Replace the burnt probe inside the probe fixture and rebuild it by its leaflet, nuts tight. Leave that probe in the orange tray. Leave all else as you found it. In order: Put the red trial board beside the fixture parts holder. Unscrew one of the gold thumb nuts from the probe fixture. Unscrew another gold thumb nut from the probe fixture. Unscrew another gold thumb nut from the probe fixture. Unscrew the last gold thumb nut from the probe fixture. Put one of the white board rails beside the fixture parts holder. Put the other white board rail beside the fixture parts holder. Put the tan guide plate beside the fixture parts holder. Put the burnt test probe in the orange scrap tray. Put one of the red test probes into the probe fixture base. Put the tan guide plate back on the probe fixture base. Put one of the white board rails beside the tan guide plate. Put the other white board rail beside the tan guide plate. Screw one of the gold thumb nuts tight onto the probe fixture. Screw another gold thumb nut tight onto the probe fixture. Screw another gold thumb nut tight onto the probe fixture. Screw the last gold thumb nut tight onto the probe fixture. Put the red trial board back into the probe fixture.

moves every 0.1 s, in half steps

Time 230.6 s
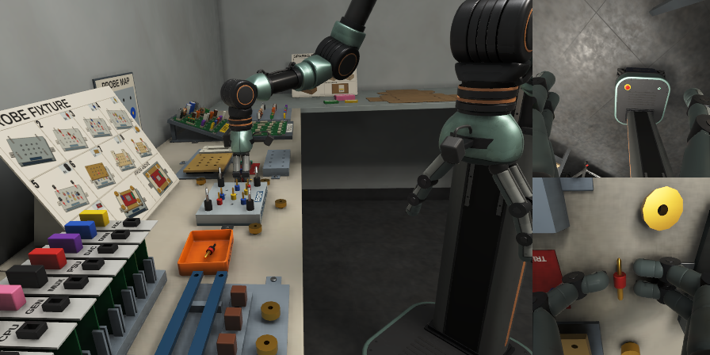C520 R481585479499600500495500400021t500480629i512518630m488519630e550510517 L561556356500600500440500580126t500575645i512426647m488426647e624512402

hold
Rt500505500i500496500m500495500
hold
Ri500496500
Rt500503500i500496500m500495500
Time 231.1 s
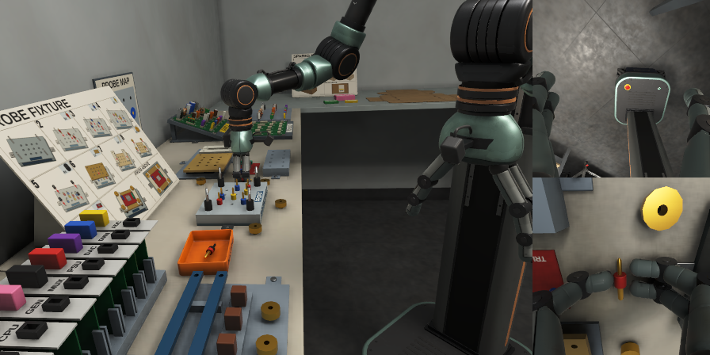C520 R481585479499600500495500400013t500484629i512515630m488515630e550510517 L561556356500600500440500580126t500575645i512426647m488426647e624512402

Rt500502501i500496501m500496501
Rt500502501i500496501m500496501
Rt500503500i500496500m500495500
Rt500499500i500495500m500500499
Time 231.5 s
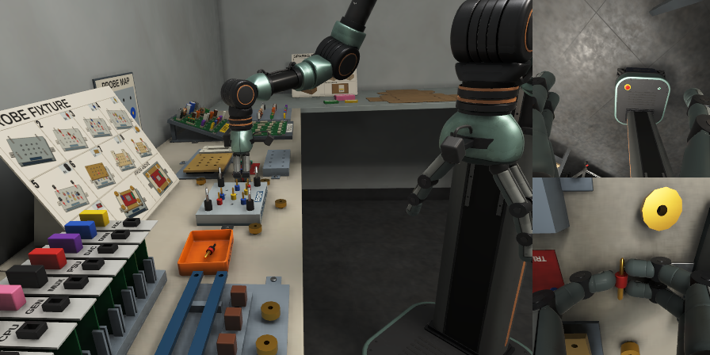C520 R481584478499600500495500400007t500486630i512511631m488511631e550510517 L561556356500600500440500580126t500575645i512426647m488426647e624512402

Ri500495500m500501500
Rt500500499i500500499m500499500
Rt500503499i500501500m500497499
Rt500504499i500501500m500496499
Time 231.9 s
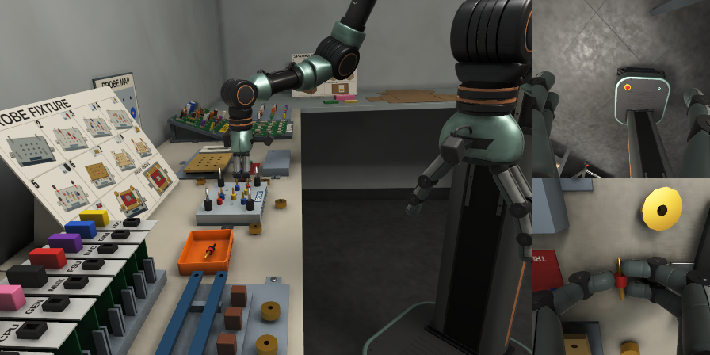C520 R481585478499600500495500400007t500486629i512509630m488511630e550510517 L561556356500600500440500580126t500575645i512426647m488426647e624512402

R502496502i500499499
R502488502i500498499
R500480500
R502478500
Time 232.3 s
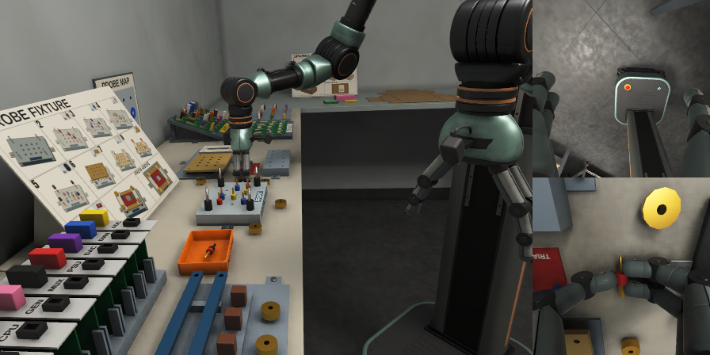C520 R481583479499600500495500400005t500488629i512509630m488509630e550509518 L561556356500600500440500580126t500575645i512426647m488426647e624512402

R502478500
R502480500
R502482500
Ri500498499
